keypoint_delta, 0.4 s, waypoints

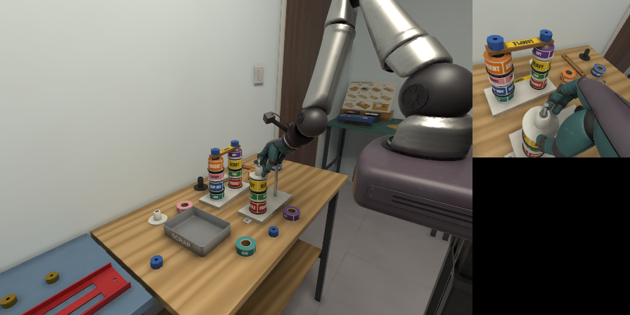R 85 312 723, -42 91 -1, -7 -2 100, 39, tips 15 20 124, 24 73 125, 6 74 125, -10 40 66, -22 39 60. Base. Camera 1283, 0 35 94, 100 0 0

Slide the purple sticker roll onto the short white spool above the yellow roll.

R585532453464495521536496567t500485500i500515500m500514500r500500500l500500500
